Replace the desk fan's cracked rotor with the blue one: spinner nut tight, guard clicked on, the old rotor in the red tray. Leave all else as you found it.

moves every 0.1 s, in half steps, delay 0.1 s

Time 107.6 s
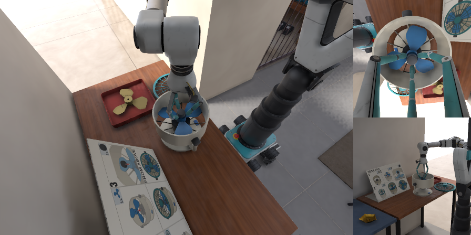C557 R508623330500600500400500506037t500475700i522512699m478513700e503546419

R503498501500362500500
R502498499500370500500
R504498499500410500500
R504498499500454500500
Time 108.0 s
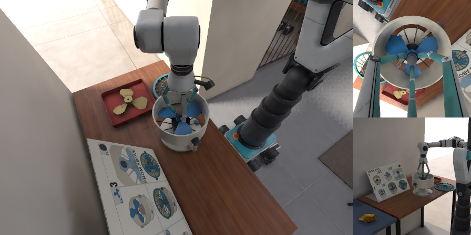C557 R508623331500600500428500430037t500475700i522512699m478513700e503546419

hold
hold
hold
hold
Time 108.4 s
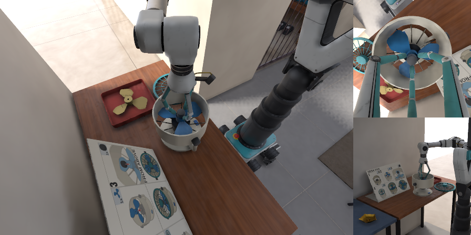C557 R508623331500600500444500417037t500475700i522512699m478513700e503546419

hold
R502498499
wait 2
Rt500506500i496498500m504497500
hold
Rt500506500i496498500m504497500
Rt500500499i496498501m501500500
